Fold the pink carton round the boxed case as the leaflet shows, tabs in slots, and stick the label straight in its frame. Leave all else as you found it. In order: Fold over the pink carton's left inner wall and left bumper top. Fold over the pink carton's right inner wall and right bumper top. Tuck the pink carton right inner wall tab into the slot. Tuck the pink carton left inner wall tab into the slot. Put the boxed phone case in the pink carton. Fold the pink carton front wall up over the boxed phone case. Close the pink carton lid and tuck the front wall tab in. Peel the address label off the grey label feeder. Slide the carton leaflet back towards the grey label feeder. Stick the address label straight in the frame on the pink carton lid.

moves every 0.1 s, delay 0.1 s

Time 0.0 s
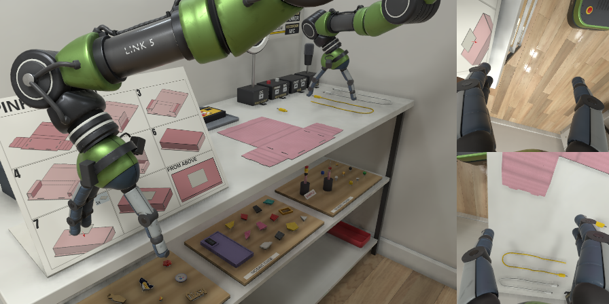C524 R587583562500600500408500540126t500425646i512574647m488574647e611508495 L460583361500600500592500460126t500575645i512426647m488426647e522492360

R501499499 L502499499
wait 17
R500499500t500501500i500499500m500499500 L501499500500500501500t500499500i500501500m500501500
R497500506503500502500t500509500i500491500m500491500 L503499501501500504500t500491500i500509500m500509500
R493501512507500504500t500512500i500488500m500488500 L505499502501499508500t500488500i500512500m500512500
R489503518512501506500t500511499i500489499m500489499 L507499502502499512500t500489500i500511500m500511500
R485503518514502508500t500510499i500490499m500490499 L509499503502498513500t500489500i500511500m500511500
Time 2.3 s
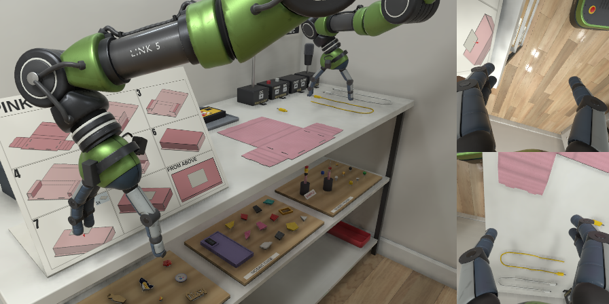C524 R585583564498600504409496540111t500435646i512563647m488563647e611508495 L460583362495600500592505460112t500565646i512436647m488436647e530499359

R484502499512506507500t500511500i500489500m500489500 L513499506502497514500t500489500i500511500m500511500
R485499476509510506500t500512500i500488500m500488500 L518498511503495514500t500489500i500511500m500511500
R487498453508513507500t500512500i500488499m500488499 L527498519505492514500t500489500i500511500m500511500
R488496441509514509500t500512495i500488494m500488494 L536498526507490513500t500489497i500511496m500511496
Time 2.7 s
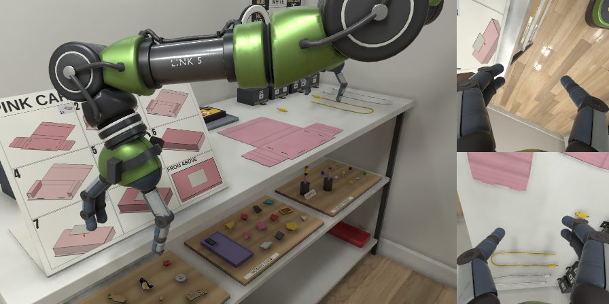C524 R580584564491598517412484546084t500449645i512550647m488550647e614512486 L464583365479598502591520464086t500552646i512449647m488449647e546509359

R490495434509515512500t500512490i500487489m500487489 L545497533509488511500t500489493i500511492m500511492
R491494431507515513500t500513485i500487486m500487486 L552496538511486508500t500488486i500513485m500513485
R490494430504515514500t500512489i500489490m500489490 L556496543512485504500t500488486i500512487m500512487
R489495430500515514500t500511493i500490494m500490494 L557497544513484501500t500489491i500511492m500511492
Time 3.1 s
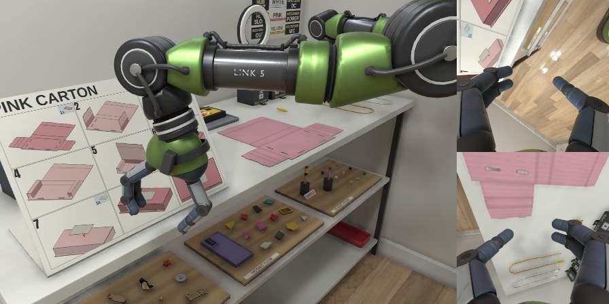C524 R576582543483594529424469557050t500465634i512532634m488532634e625519465 L478582376467594507592534480054t500537636i512466636m488466636e567517358

R489496431496515514500t500510498i500491498m500491498 L555497544513484497500t500489496i500510497m500510497
R489496434493514514500t500506499i500494499m500494499 L553497542512484494500t500499498i500500499m500500499
R490496444490515512500t500505500i500495500m500495500 L545497536511483491500t500492496i500506498m500506498
R491497455489517511500t500502499i500499500m500499500 L537498530509482489500t500498500i500501500m500501500
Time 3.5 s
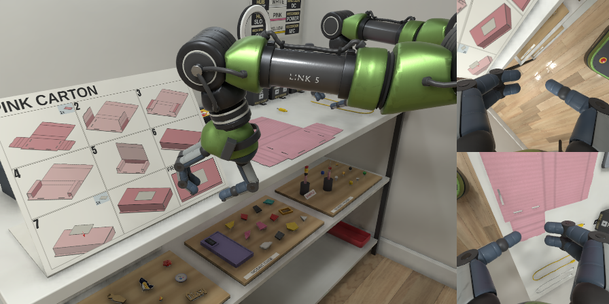C524 R572581521474592529440461570030t500476630i512523630m488523630e636520452 L495581391467593514594533501037t500528629i512474630m488474630e580520356

R492498466488518508500t500506497i500496498m500496498 L528499524507481488500t500492497i500506498m500506498
R492499473487519507500t500502499i500499500m500499500 L523499520505481487500t500499502i500502501m500502501
R493500477487520505500t500504498i500496499m500496499 L520499517503480486500t500497500i500503500m500503500
R493499479486520503500t500499501i500500501m500500501 L518499515501480485500t500493498i500506499m500506499
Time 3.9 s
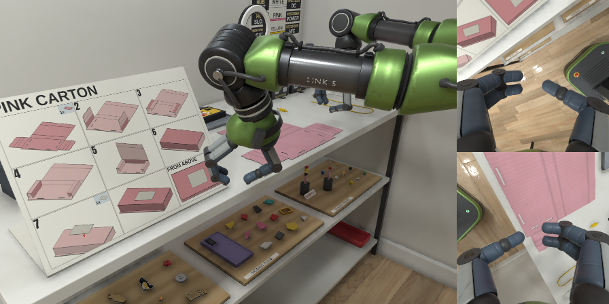C524 R570580510471593524457465583023t500480628i512520630m488520630e638520449 L504580398475596515595522521026t500521627i512478629m488478629e582520356

R493499479486520501500t500503500i500498500m500498500 L517499514499481484500t500501501i500500501m500500501
R493499479486520500500t500498502i500501501m500501501 L517499514498481484500i500498501m500498501
R493499480486520498500 L517499514496481485500
R494499481487520496500 L517499514495481486500
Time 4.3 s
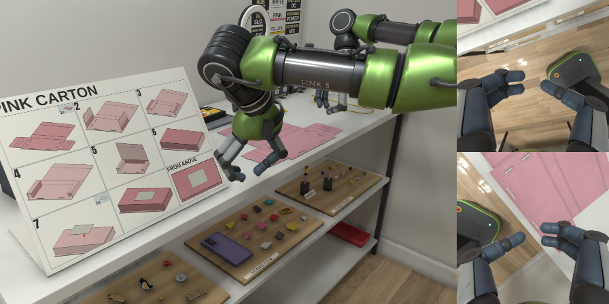C524 R567580502475596515481480596022t500480629i512519630m488519630e638520449 L510580404491599510589504545025t500522629i512479630m488479630e579519357

R494499482487519494500 L517499515496480488500
R494499482487518492500 L519499516497479491500
R494499483487518490500 L521499516499477494500
R493499482488518489500 L523499517500476496500
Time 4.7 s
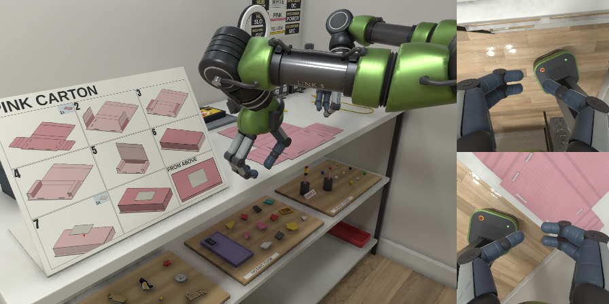C524 R565580496484599505502495600024t500479629i512520631m488520631e636520452 L516580409502600504577496564027t500523629i512478631m488478631e580520358

R493499482490519490500 L523499517501476498500
R493499480492521492500 L522499516501476499500
R493499479494522494500 L519499514501479499500
R493499478495522497500 L515499511501484499500
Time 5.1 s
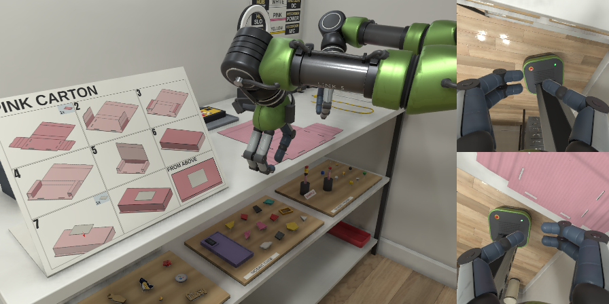C524 R563580490496600497524504597024t500479629i512520631m488520631e635520453 L523580415503600505557494582027t500523629i512478631m488478631e587520354

R495499480497520498500 L510500506501490500500
R496499484498516500500 L505499503501495500500
R497499490499510500500
hold
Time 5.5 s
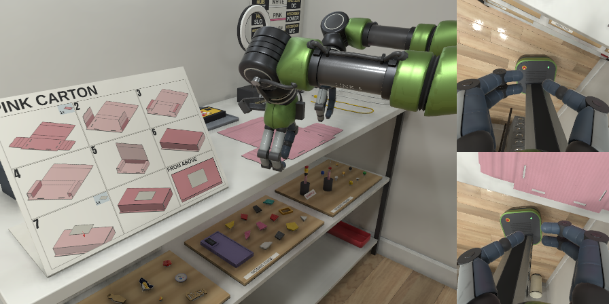C524 R561580484497600494544507589024t500479629i512520631m488520631e639520450 L526580417503600506547493588027t500523629i512478631m488478631e589520353

hold
hold
L501500499
hold
hold
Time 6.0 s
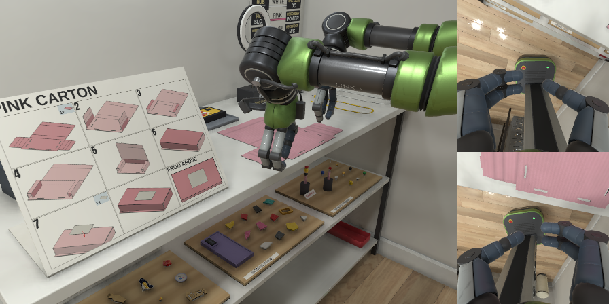C524 R561580483497600493547507588024t500479629i512520631m488520631e639520450 L526580417504600506547493588027t500523629i512478631m488478631e589520353

hold
R502499500 L501500499
hold
hold
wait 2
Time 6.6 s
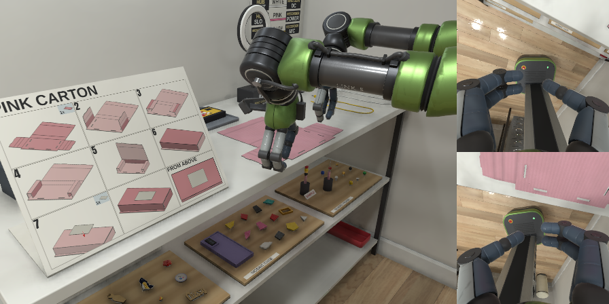C524 R561580484497600493546507588024t500479629i512520631m488520631e639520450 L526580417504600506547493588027t500523629i512478631m488478631e589520353

B503498496
B512492484
B525483468
R499502503500500500500 L499500504499500500500 B536475454
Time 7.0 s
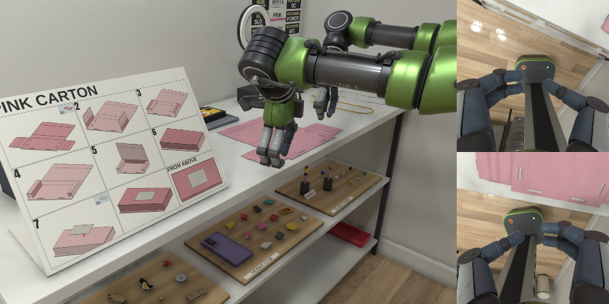C524 R563579490496600495551506586024t500479629i512520631m488520631e638520455 L525580425503600507551492586027t500523629i512478631m488478631e584520360

B543470445
B545468442
B543469444
L503499497 B536474452
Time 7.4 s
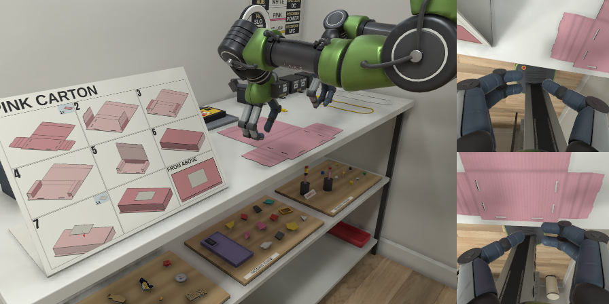C524 R567581523496600494565507576024t500479629i512520631m488520631e637520473 L519581466505600505565493576027t500523629i512478631m488478631e567520389

B526482465
B513491481
hold
hold
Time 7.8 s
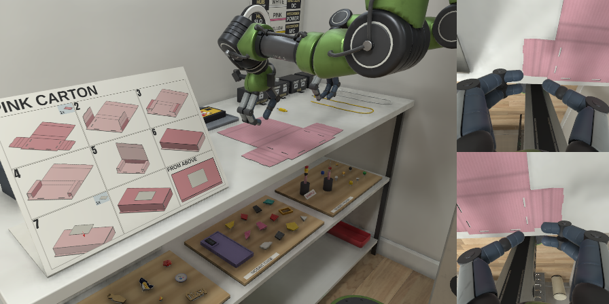C524 R573580535495600495570507571024t500479629i512520631m488520631e638520479 L520580481505600504570494571027t500523629i512478631m488478631e563520400

R499499498
hold
hold
hold
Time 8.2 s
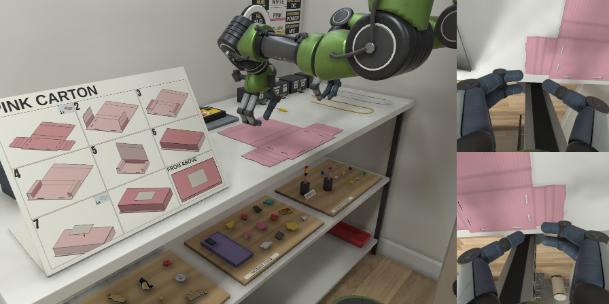C524 R572580533495600495570507572024t500479629i512520631m488520631e638520479 L520580479505600505570493571027t500523629i512478631m488478631e563520400

hold
hold
hold
hold
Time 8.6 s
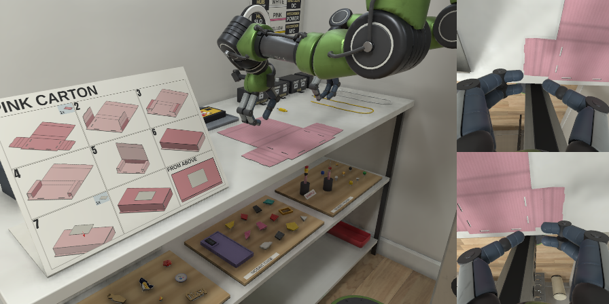C524 R572580534495600495570507572024t500479629i512520631m488520631e638520479 L520580480505600505570493571027t500523629i512478631m488478631e563520400

hold
hold
hold
R497514496 L500514499
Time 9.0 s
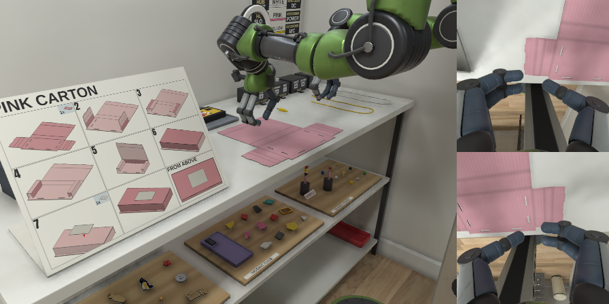C524 R572580534495600495570507572024t500479629i512520631m488520631e638520479 L520580480505600505570493571027t500523629i512478631m488478631e563520400

R492530492501500499500 L500529499
R487547488 L499546499
R484556486502499499500 L497555500
R485556487502499499500 L497555499
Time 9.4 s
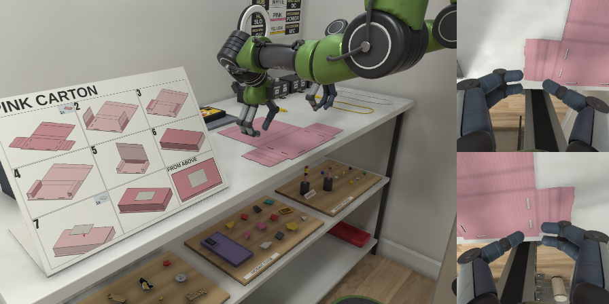C524 R569593531497600496569505572024t500479629i512520631m488520631e637520481 L520593480505600505570493571027t500523629i512478631m488478631e561520402

R488551489 L498548500
R492539492 L500535499
R497528495 L501523499
R500519497 L501514499
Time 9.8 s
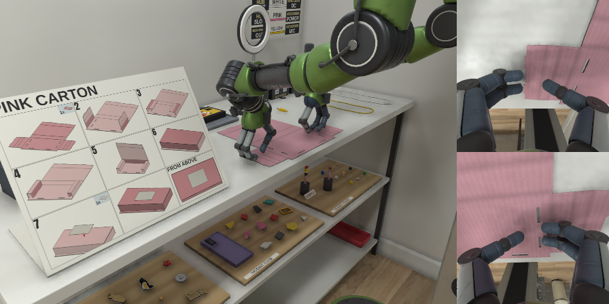C524 R565606528498600497569504572024t500479629i512520631m488520631e635520484 L519605480505600505570493571027t500523629i512478631m488478631e558520405

R500513499 L501510499
R501514499
Ri500501501m500501501 L500504500500499500500
Rt500501501i500499501m500499501 Lt500501501
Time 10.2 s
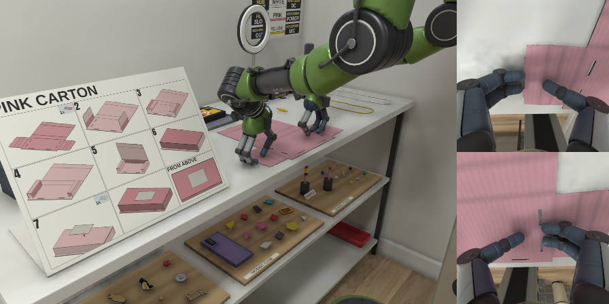C524 R565608528497600498569504572024t500479627i512520629m488520629e634520485 L519608480505600506569493572027t500522629i512478630m488478630e557520406

Rt500503500i500497501m500497501
Rt500506499i500495500m500495500
Rt500507498i500494500m500494500
Rt500505499i500496500 Lt500502502
Rt500502501i500498502m500498502
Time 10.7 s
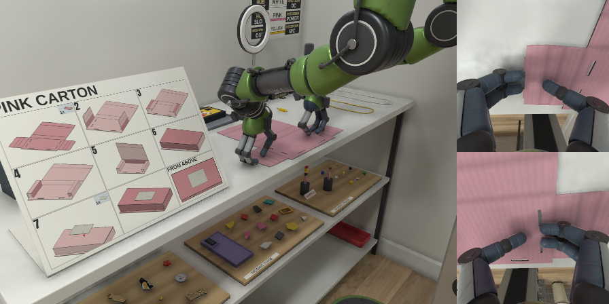C524 R565608528497600498569504572015t500485625i512516626m488517626e633520485 L519608480505600506569492572027t500522628i512478630m488478630e558520406

Rt500498503i500500503m500500503 L500503501
Rt500497504i500501504m500501504 L503503503500500499500
Rt500496504i500502504m500502504 L504503505501500499500t500503503
Rt500495504 L505503506
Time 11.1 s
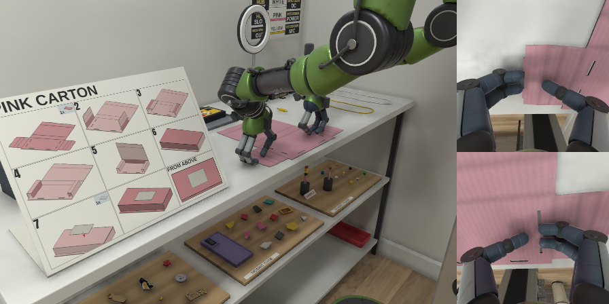C524 R565608529497600498569503572013t500486625i512516626m488516626e633520485 L519608480505600506569492572026t500521628i512478630m488478630e557520406

Ri500503504m500503504 L505503505t500504503
Rt500494504 Lt500505503m500500501
hold
Li500504500
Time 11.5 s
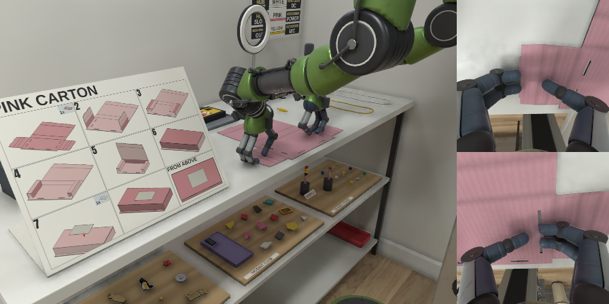C524 R565608528497600498569503572013t500486625i512516627m488516626e633520485 L520607481505600507569491572031t500523630i512475631m488476631e558520406

Rm500503504 Lt500505502
Ri500503504 Li500505500m500503500
Li500506500
Lm500504500
L502504502499500500500i500507499
L503502503497500502500t500503501i500508499
L503499503495501504500m500505499
L504498504492501507500i500509498
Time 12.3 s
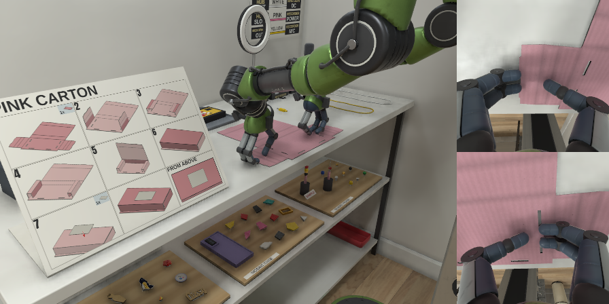C524 R565608528497600498569503572013t500486625i512516627m488516626e633520485 L520607481503600504569495572032t500524630i512475632m488476632e558520406

Rt500493505 L504499504490500509500t500502501
L503499504489500510500m500506497
L503499504489500511500i500511496
L504499504487500512500i500511495m500507496
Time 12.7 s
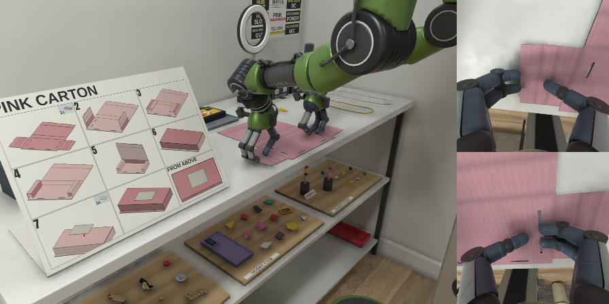C524 R565608528497600498569503572013t500486625i512516627m488516626e634520485 L520607481495600495569508572032t500524629i512475633m488476632e558520406

L505499505485500514500t500501501i500512495
L505498505484500515500m500507496
L505499506485500514500t500501502i500513494m500508495
L505499505490500510500
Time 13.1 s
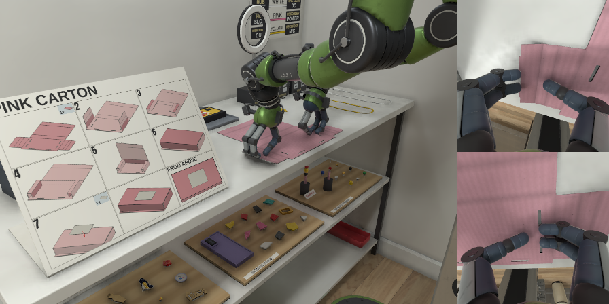C524 R565608528497600498569503572013t500486625i512516627m488516626e634520485 L521605481478595477566532569031t500523629i512475632m488476632e558520410

Li500513493m500509495
L503501503i500513493
Li500513493
L503502503499500500500i500513494m500508496
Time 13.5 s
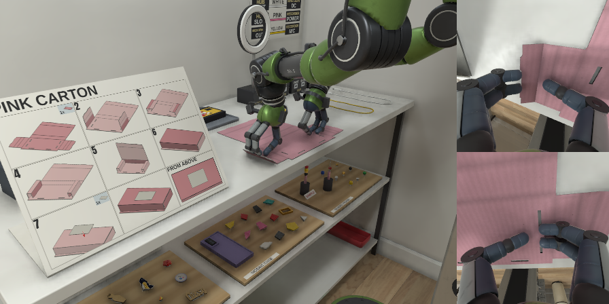C524 R565608528497600498569503572014t500486625i512517627m488516626e634520485 L521605482474593473564538567029t500523630i512476631m488477630e558519411

Li500513494m500508496
Li500513494
Li500514494
Lt500501500m500508497
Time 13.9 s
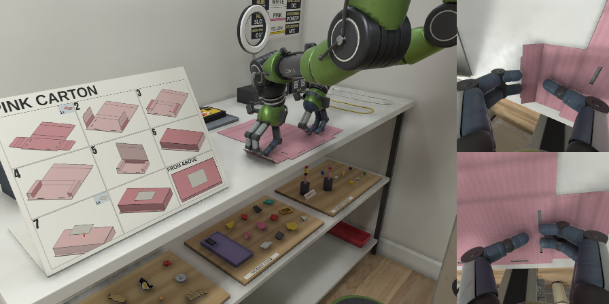C524 R565608528497600498569503572014t500486625i512517627m488516626e633520485 L521605482473592472564538567029t500523630i512477630m488478630e558519411

L503502503499500501500
L504501504496500503500
L506499506497500502500i500514494
L509496509502501497500t500501500
L511495511508501491500t500500499
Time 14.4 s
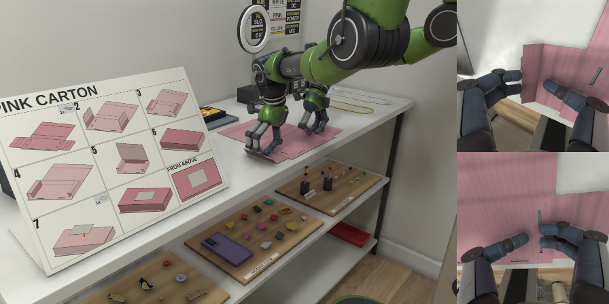C524 R565608528497600498569503572014t500486625i512517627m488516626e634520485 L521604482471591470563542566030t500524630i512477630m488478630e558519412

L512497512513500486500i500515495m500508498
L511501512515500484500t500499499
L511506512516500484500t500499500i500507499m500501502
L511508511516500484500i500500502m500499503
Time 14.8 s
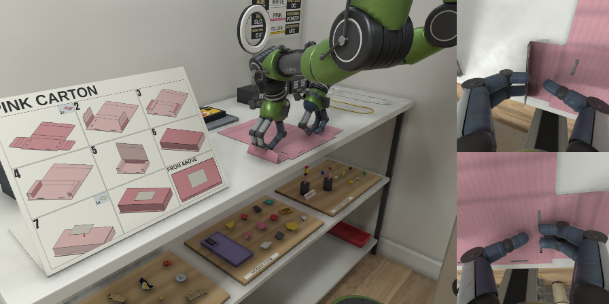C524 R565608529497600498569504572013t500485625i512516627m488516626e634520485 L525603486484597483568523570019t500524629i512490625m488485627e558520409

L510511510516500484500i500496503m500497503
L508511508514500486500i500493504m500495503
L505509504i500490504m500494503
L502506502i500491503m500494503
